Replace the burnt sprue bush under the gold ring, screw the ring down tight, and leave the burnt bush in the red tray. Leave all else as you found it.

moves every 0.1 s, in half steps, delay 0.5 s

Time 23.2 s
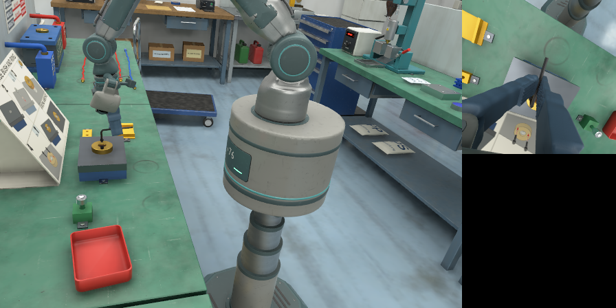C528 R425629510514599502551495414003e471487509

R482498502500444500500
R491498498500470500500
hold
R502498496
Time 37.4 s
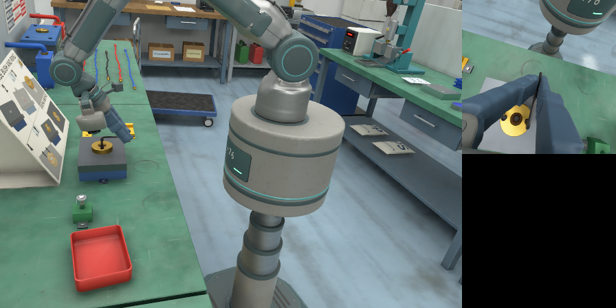C528 R437628500555582518529501404004e461502497

hold
hold
hold
hold
hold
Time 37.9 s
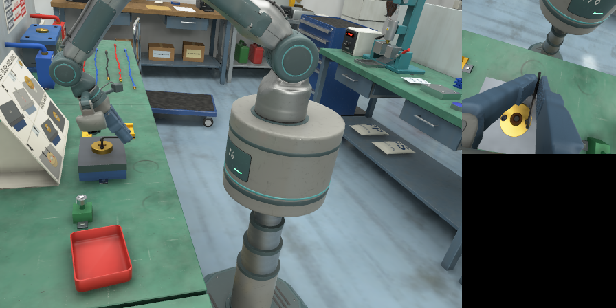C528 R436628500555582518529501404016e461502498

R499502496497500511500
R492506491491498524500
R486504490486498538500
R485504489483500547500
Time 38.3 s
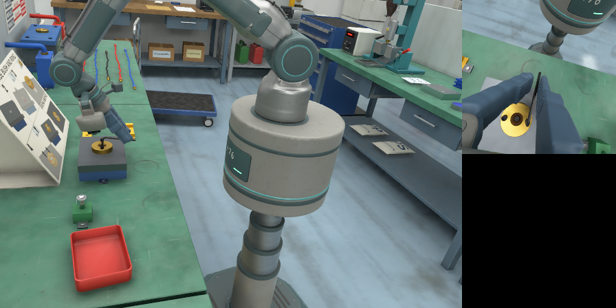C528 R436628500555582518529501404012e461502498

R484498491481500553500
R483492493483500553500
R487490496486500546500
R491492495489500534500
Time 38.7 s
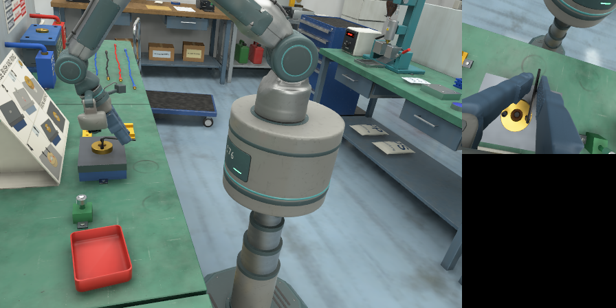C528 R435630499542590514530500405012e465496498

R495494496494500519500
hold
hold
hold
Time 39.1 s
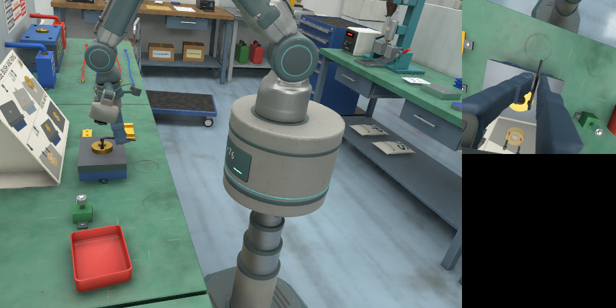C528 R431629498512599504530500405012e473486501

R503496509500500500488
R500496521500502500500
R491496537500504500500
R476498545500504500500
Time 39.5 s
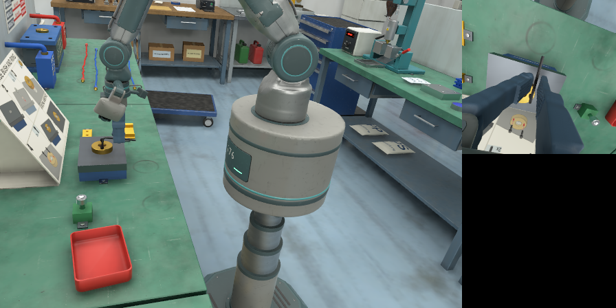C528 R430629497500600500530500405012e477482503

R450498548500506500500
R427498537502508501500
R410498504502508501500
R406498465501508502500
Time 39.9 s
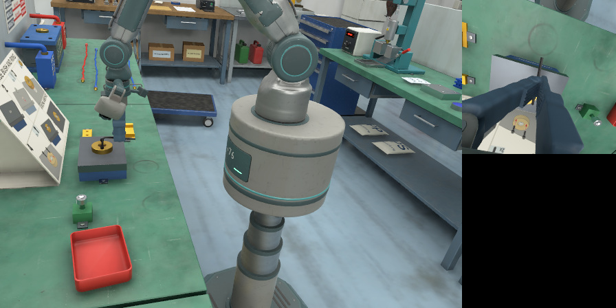C528 R430629500500600500529500404000e477482504

R430498423501510502500
R470496397500510502500
R524496395500510502500
R568496413500510502500
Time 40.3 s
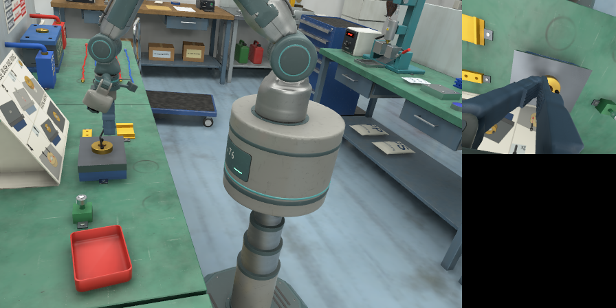C528 R418629509500600500525500403000e473485509

R601496457500510502500
R611494503498508500500
R595496558498508500500
R561496592498510500500
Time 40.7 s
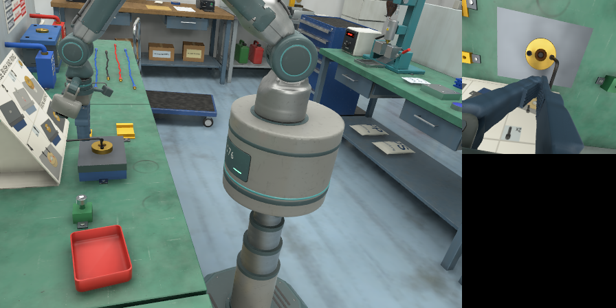C528 R406629492500600500518500402000e468492502

R509498606500510498500
R461498599500510498500
R419500567502510498500
R397498525502510500500
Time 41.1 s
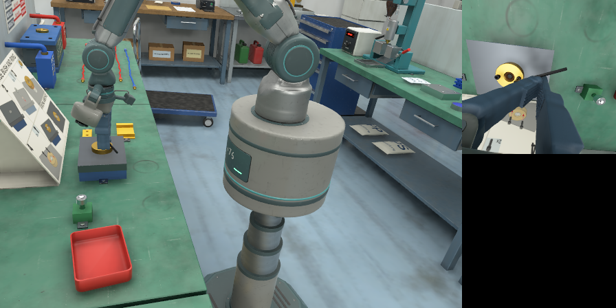C528 R426628486500600500512500401000e475485496

R401498469502508500500
R423496427502508500500
R470496398502510502500
R517496392500510502500
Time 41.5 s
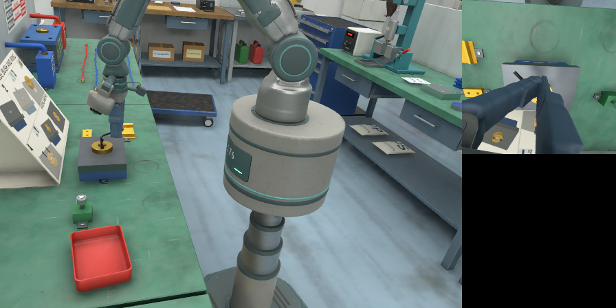C528 R422628508500600499503499400000e474484509

R568496414498510502500
R598496449498510502500
R611496505500510502500
R599496550500508500500
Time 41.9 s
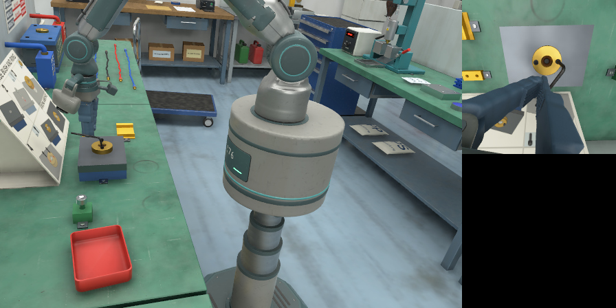C528 R406628496501600501497501400000e468492502

R561496590498508498500
R516498607498510498500
R461498598500510498500
R422498573502510498500
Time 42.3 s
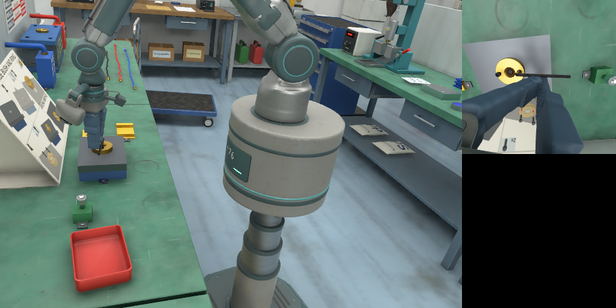C528 R423628485499600501490501401000e475485496

R397498524502510500500
R397498475502510500500
R425498426502508502500
R462496398502508501500
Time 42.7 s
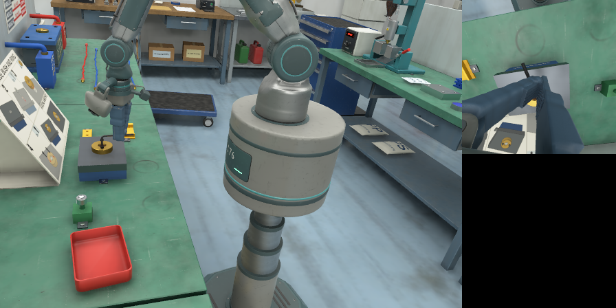C528 R427628504500600499483499401000e476482507

R517496393500510502500
R561496408499510502500
R599496452499510502500
R612496496498510501500
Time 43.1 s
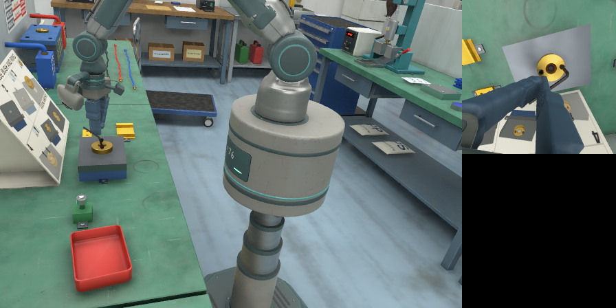C528 R408628502501600500476500403000e468491505

R597496549500510500500
R567496587500510500500
R516498605499508498500
R468498602499508498500
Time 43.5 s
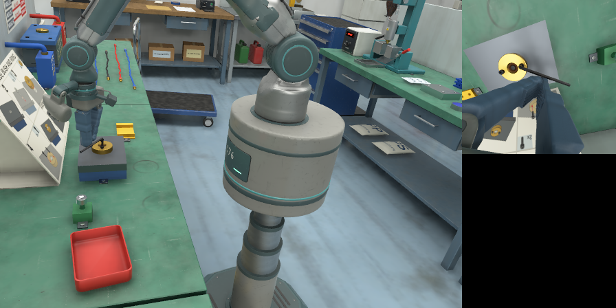C528 R417628484500600501470500405000e473487495

R423500571499510498500
R398498531502510499500
R398498477503510501500
R418496432503510501500
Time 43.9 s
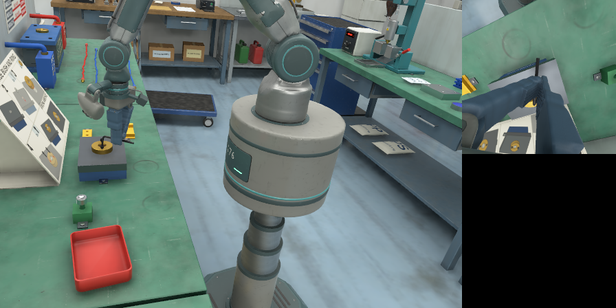C528 R430628499499600500463500407000e478481503

R463496400501510502500
R508496391501508502500
R550496411499508503500
R575496441499508503500
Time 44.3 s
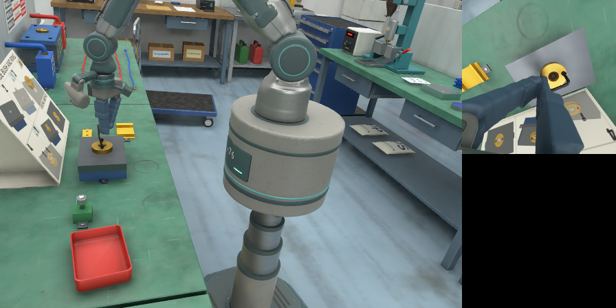C528 R412628506501600500457500410000e470488508

R580496479498508501500
R572496500
R554498516499504498500
R540498520
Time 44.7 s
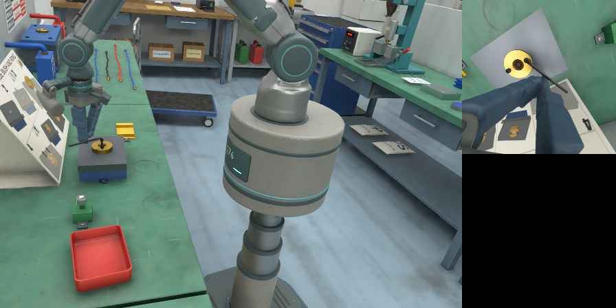C528 R411628486500600501451501413000e470490497

R525498518500502500500
R514496515500502500500
R504498507
R496496500500500500516
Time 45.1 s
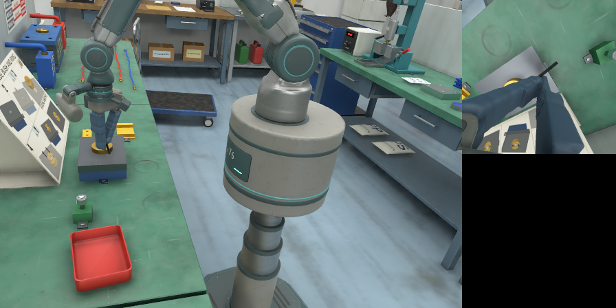C528 R425628485500600500448500415000e476484495

hold
hold
hold
hold
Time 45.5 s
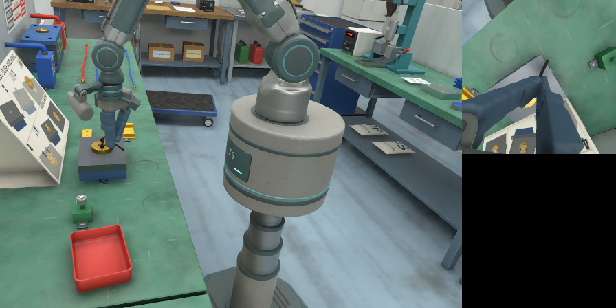C528 R428628488500600500446500416000e477482497

hold
hold
hold
hold
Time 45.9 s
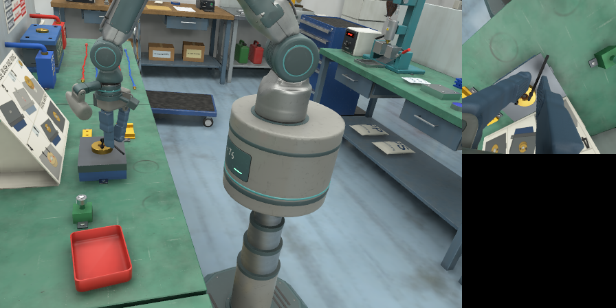C528 R427627488500600500446500416016e477482497

hold
R502504499495506503497
R502510499490510506500
R504512499488512508500
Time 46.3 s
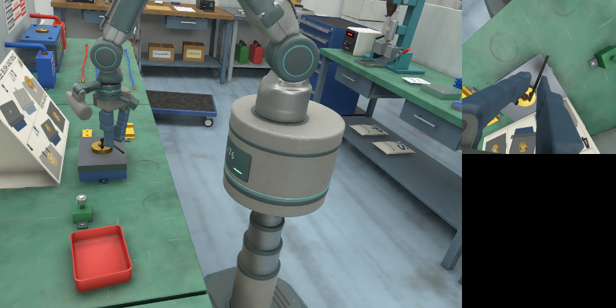C528 R427627488500600500446500416016e477482497

R503510498489512508500
R503506500492508506500
R504500502
R504498502
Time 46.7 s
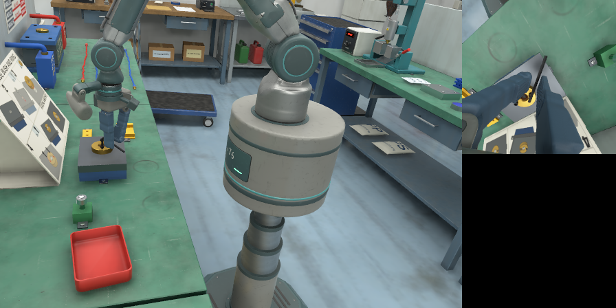C528 R427628487498600498444497417013e477482497

hold
hold
R503498500500500500487
hold
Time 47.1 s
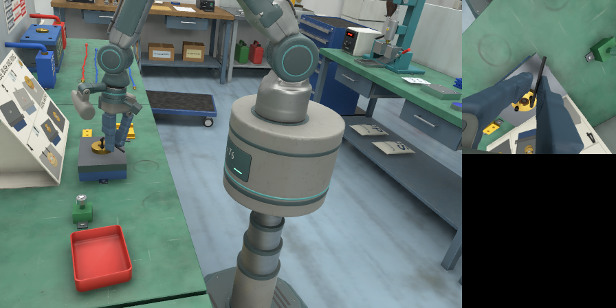C528 R427630488493599491439489421013e476483500

hold
hold
hold
hold
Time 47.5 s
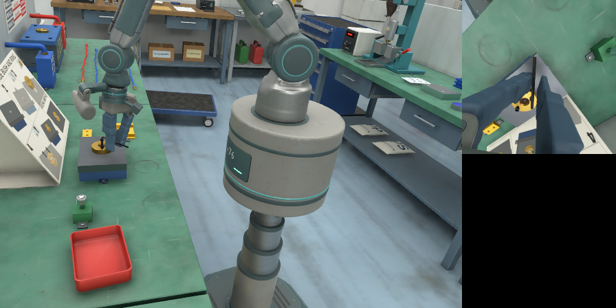C528 R427631488493599491439489421013e476483500

hold
hold
R502494499
hold
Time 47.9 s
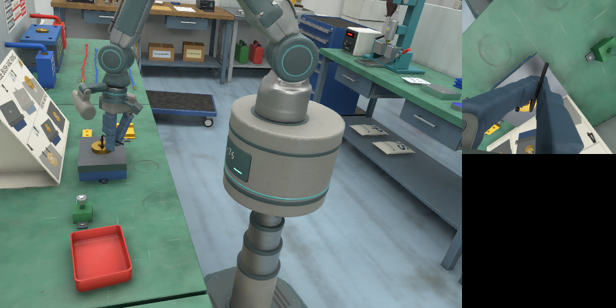C528 R427631488493599491439489421000e476483500

R502494499503502500500
R502494499506504500500
R500494497507506499500
R500496497510508499500
R500498497510510499500
R499498496510510499500
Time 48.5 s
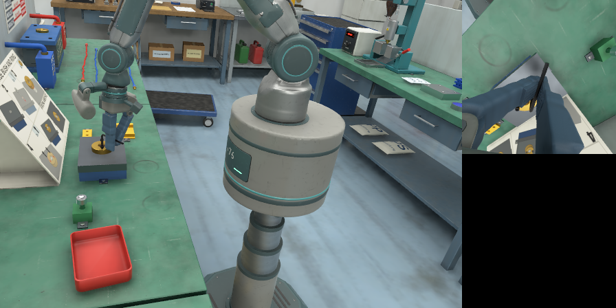C528 R427630488494599492439490422000e476482500

R500498497507506499500
R500498497506504500500
hold
hold
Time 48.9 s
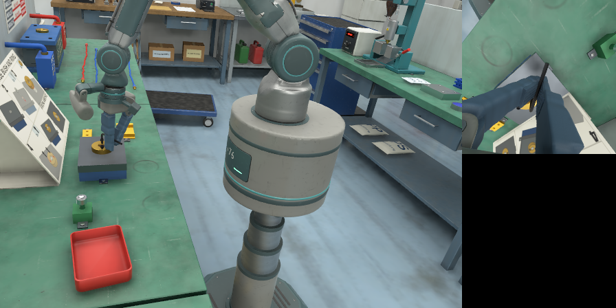C528 R427630487494600497435494424000e477482498

R503496500
hold
hold
hold
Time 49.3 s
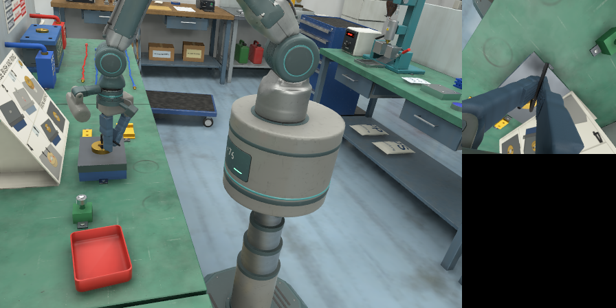C528 R426630487494600502432498427000e476483495

R503502500
R503504500500498500500
R503506500
R503504500
R503502500
R503502500
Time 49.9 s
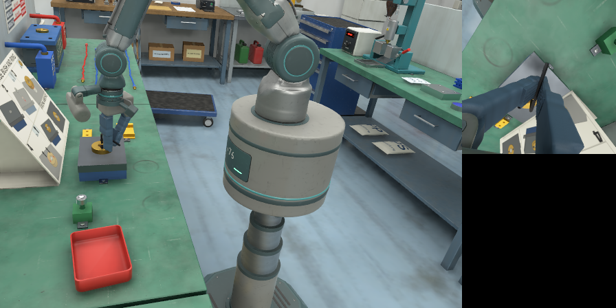C528 R426630487494600502432498427000e476483495

hold
R501502499
hold
R503502500
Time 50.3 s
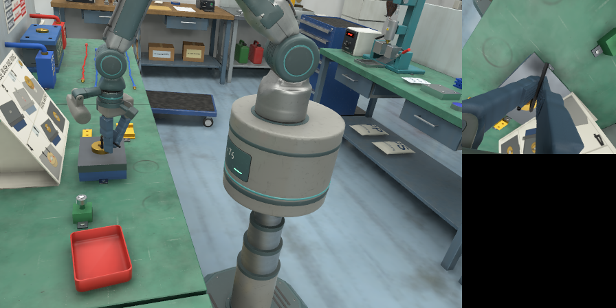C528 R426631487494600502432498426000e476484495

hold
hold
hold
R506498503499490501500
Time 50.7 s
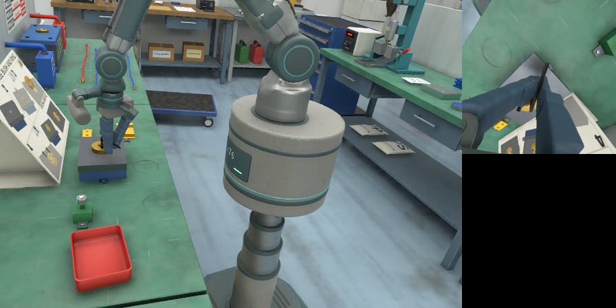C528 R426632487494600502432498426000e475485495

R508498506497478500500
R512498513497458500500
R515498519499442498500
R514498524500430500500
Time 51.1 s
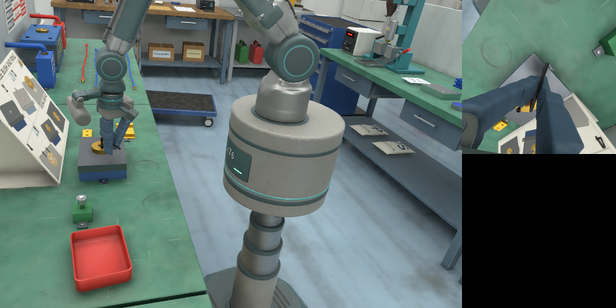C528 R426632487494600502433498426000e475485495

R513498529500422500500
R507498531500418500500
R505498532500416498500
R500498532500416500500
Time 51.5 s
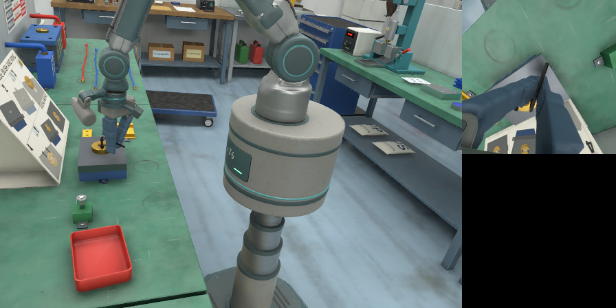C528 R428632489494600499455497411000e475484497

R495498532500418500500
R489498528500418500500
R485498526500418500500
R482498524500416500500
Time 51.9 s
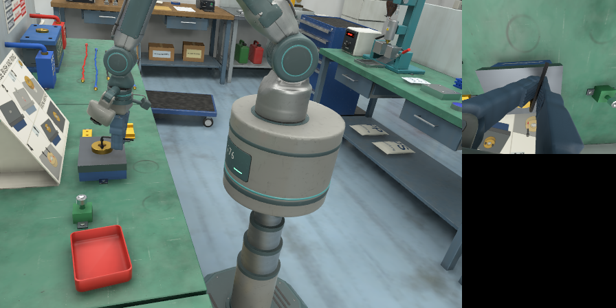C528 R430632495495600496510496401000e475483503

R478498521500416500500
R475498518501418501500
R475498513501420502500
R479498508500434500500
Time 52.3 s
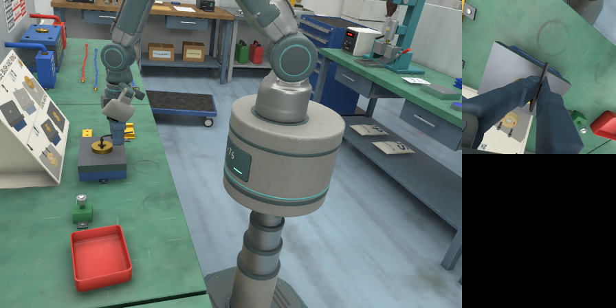C528 R427632502498600494564496423000e474484508

R485498505500452500500
R492498502500474502500
hold
hold
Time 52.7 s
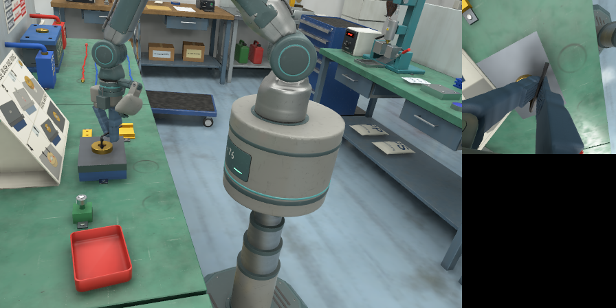C528 R422632506502600494596496472000e471487510

R504498500
hold
hold
R506498500500510500500
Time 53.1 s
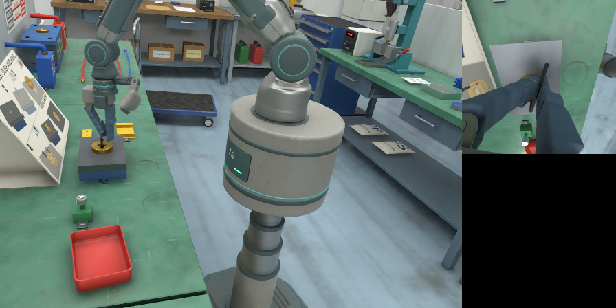C528 R420632506503600495600497494000e470489510

R510498497500518500500
R508494499500514500500
R506490499
R502484500
R501478504502502500500
R491472522502508500500
